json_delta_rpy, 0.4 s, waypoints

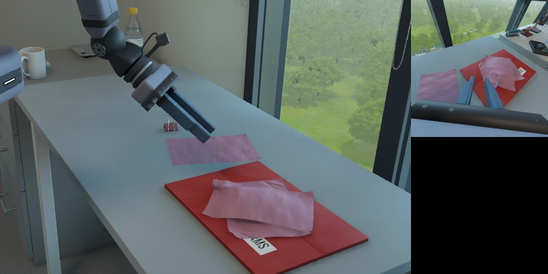R 449 325 107, 77 3 -64, 3 -100 0, 30. Camera 699 -669 556, -22 88 -41, 97 26 3

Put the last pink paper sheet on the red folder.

{"arm": {"position": {"x": -89.5, "y": 75.7, "z": -16.9}, "rotation": {"roll": 0.0, "pitch": -0.1, "yaw": 21.8}}}
